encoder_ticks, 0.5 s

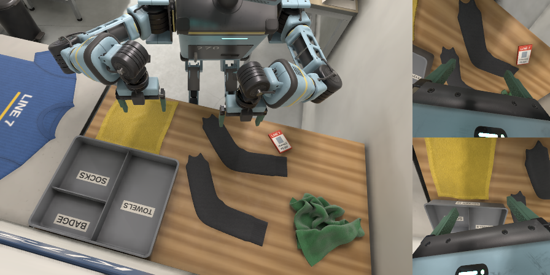R joints 124 54 -64 113 103 -115 61, 449 -278 1016, 0 0 -100, 0 100 0, 110. L joints 120 12 -64 90 88 -115 77, 498 27 993, 0 0 -100, 0 100 0, 110. Torso joints 334. Base. Camera 915 -138 1698, -46 7 -89, 5 100 5
3464,2665,1319,3329,3217,740,2747,110,3417,2179,1319,3069,3048,734,2928,110,334,0,0,2048

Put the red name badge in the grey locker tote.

3465,2668,1321,3335,3220,740,2751,110,3417,2180,1321,3074,3051,732,2934,110,334,106,10,2060
